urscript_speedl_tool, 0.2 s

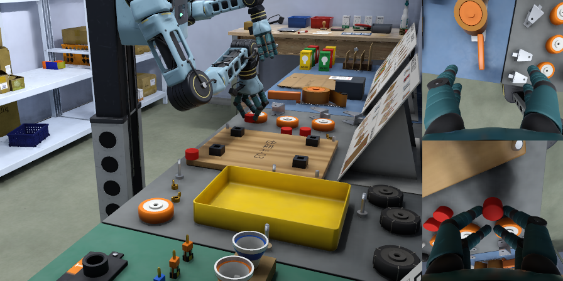R 136 421 1441, 16 97 18, -74 0 67, 29, tips 19 -22 131, 19 23 131, -19 9 127, -19 -10 128. L 222 280 1761, 29 95 -12, -24 -5 -97, 112, tips 19 66 131, 19 -66 131, -19 -66 131, -19 66 131. Base. Camera 1316, 0 34 94, 100 1 0

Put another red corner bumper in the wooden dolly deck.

speedl(in_tool([0.000, 0.000, 0.000, 0.00, 0.00, 0.00]), a=5) # right
rq_move(221) # right
set_thumb([0.000, -0.006, 0.003]) # right
set_index([0.000, 0.011, 0.003]) # right
set_middle([0.000, 0.009, 0.004]) # right
set_ring([0.000, -0.009, 0.004]) # right
speedl(in_tool([0.000, 0.000, 0.000, 0.00, 0.00, 0.00]), a=5) # left
rq_move(0) # left
set_thumb([0.000, 0.000, 0.000]) # left
set_index([0.000, 0.000, 0.000]) # left
set_middle([0.000, 0.000, 0.000]) # left
set_ring([0.000, 0.000, 0.000]) # left
set_base([0.000, 0.000, 0.00])
